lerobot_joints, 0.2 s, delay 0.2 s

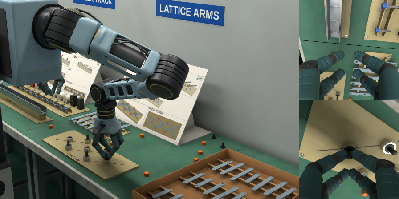R joints 59 48 -110 129 39 -70 -26, 270 -122 42, 9 6 -99, -50 87 0, 4, tips 18 -9 131, 19 11 131, -19 6 130, -19 -7 130. L joints 77 93 -104 127 -100 63 39, 326 336 131, 1 -14 -99, 100 9 0, 14, tips 19 15 131, 19 -15 131, -19 -15 131, -19 15 131. Torso joints 792. Base. Camera -491 -1167 662, 63 70 -32, 74 -67 1
{"right_j1.pos": 59.5, "right_j2.pos": 47.7, "right_j3.pos": -110.3, "right_j4.pos": 129.3, "right_j5.pos": 39.3, "right_j6.pos": -70.3, "right_j7.pos": -25.6, "right_grip.pos": 3, "right_thumb_x.pos": 18.4, "right_thumb_y.pos": -9.2, "right_thumb_z.pos": 130.7, "right_index_x.pos": 18.6, "right_index_y.pos": 10.6, "right_index_z.pos": 131.3, "right_middle_x.pos": -18.6, "right_middle_y.pos": 6.0, "right_middle_z.pos": 130.4, "right_ring_x.pos": -18.6, "right_ring_y.pos": -6.5, "right_ring_z.pos": 130.1, "left_j1.pos": 77.2, "left_j2.pos": 92.7, "left_j3.pos": -104.2, "left_j4.pos": 126.6, "left_j5.pos": -99.8, "left_j6.pos": 63.1, "left_j7.pos": 39.1, "left_grip.pos": 13, "left_thumb_x.pos": 18.6, "left_thumb_y.pos": 15.1, "left_thumb_z.pos": 131.1, "left_index_x.pos": 18.6, "left_index_y.pos": -15.5, "left_index_z.pos": 130.9, "left_middle_x.pos": -18.6, "left_middle_y.pos": -15.5, "left_middle_z.pos": 130.9, "left_ring_x.pos": -18.6, "left_ring_y.pos": 15.0, "left_ring_z.pos": 130.9, "t1.pos": 791.9, "forward.pos": 0.0, "left.pos": 0.0, "turn_left.pos": 0.0}

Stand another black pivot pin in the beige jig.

{"right_j1.pos": 59.2, "right_j2.pos": 47.5, "right_j3.pos": -110.3, "right_j4.pos": 129.1, "right_j5.pos": 39.2, "right_j6.pos": -70.4, "right_j7.pos": -25.1, "right_grip.pos": 7, "right_thumb_x.pos": 18.4, "right_thumb_y.pos": -12.6, "right_thumb_z.pos": 130.8, "right_index_x.pos": 18.6, "right_index_y.pos": 13.8, "right_index_z.pos": 131.2, "right_middle_x.pos": -18.6, "right_middle_y.pos": 9.2, "right_middle_z.pos": 130.5, "right_ring_x.pos": -18.6, "right_ring_y.pos": -9.8, "right_ring_z.pos": 130.2, "left_j1.pos": 77.2, "left_j2.pos": 92.7, "left_j3.pos": -104.2, "left_j4.pos": 126.6, "left_j5.pos": -99.8, "left_j6.pos": 63.2, "left_j7.pos": 39.1, "left_grip.pos": 13, "left_thumb_x.pos": 18.6, "left_thumb_y.pos": 15.5, "left_thumb_z.pos": 130.7, "left_index_x.pos": 18.6, "left_index_y.pos": -15.8, "left_index_z.pos": 131.0, "left_middle_x.pos": -18.6, "left_middle_y.pos": -15.8, "left_middle_z.pos": 131.0, "left_ring_x.pos": -18.6, "left_ring_y.pos": 15.9, "left_ring_z.pos": 130.9, "t1.pos": 791.9, "forward.pos": -0.1, "left.pos": 0.0, "turn_left.pos": 0.0}
